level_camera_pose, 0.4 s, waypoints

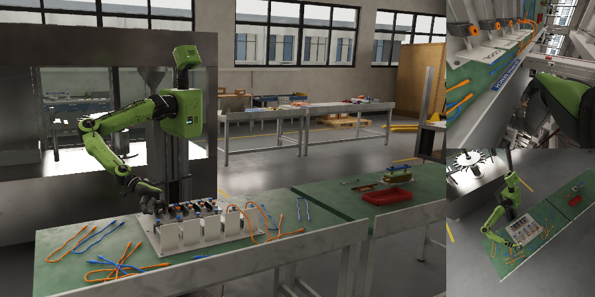R -245 567 1240, 28 49 -82, 93 7 36, 8, tips 18 30 106, 18 64 108, 7 43 74, -10 40 66. Base. Camera 1629, 0 24 97, 100 -1 0
R439642560528549418593507536008t500500500i500500500m500500500r500500500 B500500500

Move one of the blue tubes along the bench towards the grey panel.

R428646555491558419600507494008t500500501
